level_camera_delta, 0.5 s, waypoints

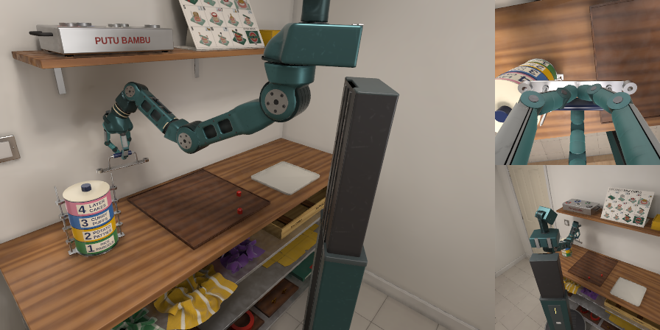R -452 456 1057, -6 99 9, 99 5 15, 10, tips 0 -8 152, 7 4 153, -21 12 153. Base. Camera 760, 2 42 91, 100 -4 0

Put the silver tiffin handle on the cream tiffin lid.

R440470400499502500490t500503498i495497497m505496498 B500500500
